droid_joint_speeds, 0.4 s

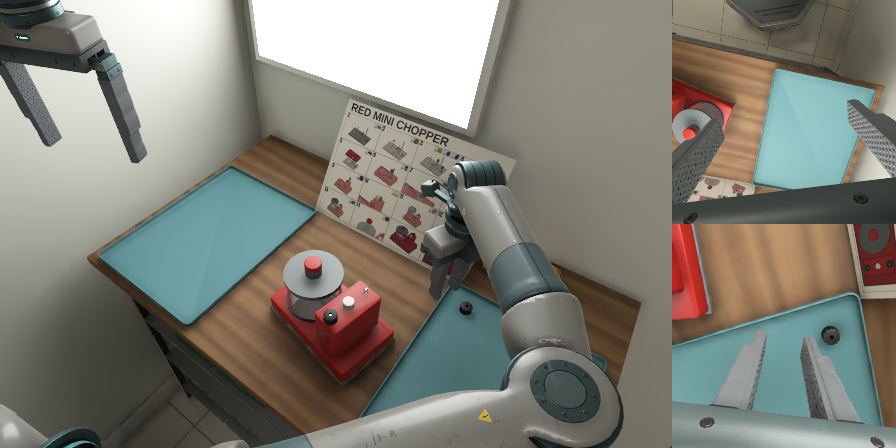R joints 110 65 -108 88 -81 91 -22, 597 -521 117, -1 1 -100, 69 -72 -1, 36. L joints 135 14 -84 88 -45 105 -98, 435 -1 461, 0 0 -100, 0 100 0, 128. Torso joints 651. Camera 48 -456 803, 68 19 -71, 27 -96 0

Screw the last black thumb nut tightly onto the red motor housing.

[-0.26, -0.12, 0.00, -0.51, -0.02, -0.18, -1.55, 0.72, 0.00, 0.00, 0.00, 0.01, 0.00, 0.00, 0.00, 0.00, 0.001]
